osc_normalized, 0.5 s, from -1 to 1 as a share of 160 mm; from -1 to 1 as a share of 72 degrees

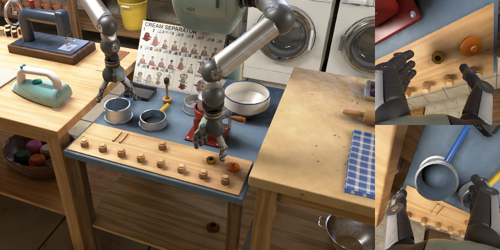R 457 -264 96, -1 0 -100, -58 82 1, 126, tips 0 -76 145, 23 74 146, 0 74 147, -23 74 146. L 602 205 58, -1 -1 -100, 47 88 -2, 94, tips 0 57 145, 23 -55 147, 0 -55 147, -23 -54 147. Base. Camera 1735 573 1010, -76 -31 -58, -37 93 -1

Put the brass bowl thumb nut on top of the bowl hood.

[0.000, 0.000, 0.000, 0.000, 0.000, 0.000, -1.00, 0.000, 0.000, 0.000, 0.000, 0.000, 0.000, 0.000, 0.000, 0.000, 0.000, 0.000, 0.000, 0.006, -0.003, -0.141, 0.000, 0.000, 0.000, -0.07, 0.000, -0.077, -0.001, 0.000, 0.100, 0.000, 0.000, 0.089, 0.000, 0.000, 0.094, 0.001, 0.000, 0.000, 0.000]
